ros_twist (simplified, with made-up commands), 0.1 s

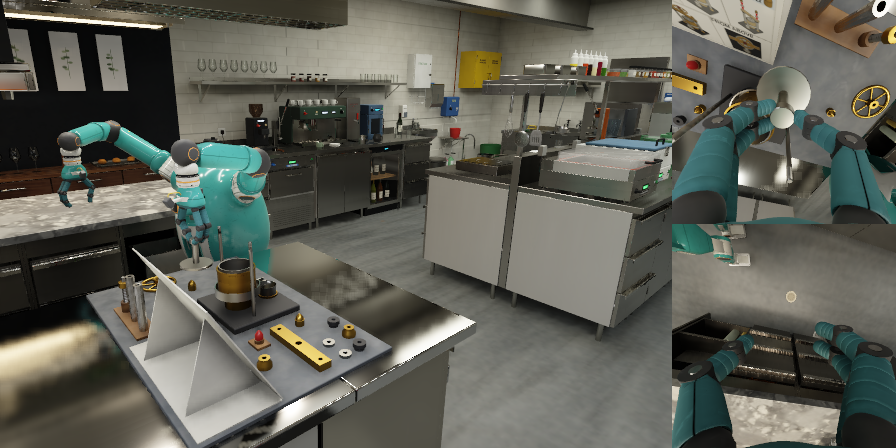R 404 -322 219, 1 0 -100, 100 1 1, 67, tips 0 -43 145, 12 42 146, -12 41 147. L 493 501 255, 0 0 -100, 4 -100 0, 17, tips 0 18 145, 12 -16 146, -12 -17 146. Base. Camera 1224 1489 658, -78 -54 -30, -57 82 0

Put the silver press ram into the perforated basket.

right_twist: {linear: {x: 0.000, y: 0.000, z: 0.000}, angular: {x: 0.00, y: 0.00, z: 0.00}}
right_gripper: {position: 0.067}
right_thumb: {thumb_x: 0.000, thumb_y: 0.000, thumb_z: 0.000}
right_index: {index_x: 0.000, index_y: 0.000, index_z: 0.000}
right_middle: {middle_x: 0.000, middle_y: 0.000, middle_z: 0.000}
left_twist: {linear: {x: -0.149, y: 0.128, z: 0.104}, angular: {x: 0.07, y: 0.02, z: 0.36}}
left_gripper: {position: 0.002}
left_thumb: {thumb_x: 0.000, thumb_y: 0.000, thumb_z: 0.000}
left_index: {index_x: 0.000, index_y: 0.000, index_z: 0.000}
left_middle: {middle_x: 0.000, middle_y: 0.000, middle_z: 0.000}
cmd_vel: {linear: {x: 0.000, y: 0.000}, angular: {z: 0.00}}
